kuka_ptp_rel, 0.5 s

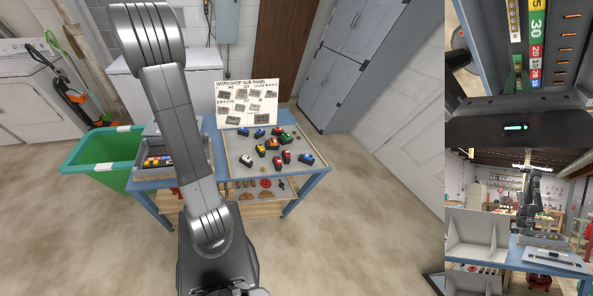R joints -17 31 113 0 36 110, 415 38 56, 0 0 -100, 100 -6 0, 11. Torso joints 457. Camera -93 -14 668, 66 -12 -74, -18 -98 0

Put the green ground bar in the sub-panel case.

PTP_REL {A1 0.08, A2 -0.03, A3 -0.01, A4 0.00, A5 0.03, A6 -0.07}
GRIP(0.1)
